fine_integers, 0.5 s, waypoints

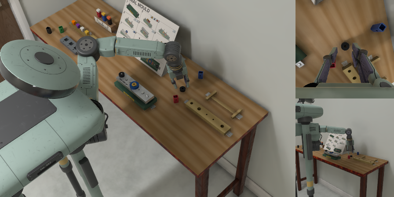R 741 31 59, 18 2 -98, 85 -50 15, 42. Base. Camera -108 -880 1437, 37 53 -76, 75 -66 -9
74100,3074,5930,26447,15237,2583,4238,0,0,0

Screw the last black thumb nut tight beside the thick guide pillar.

75056,3072,2596,27260,15692,-39,4240,-4,-3,-2
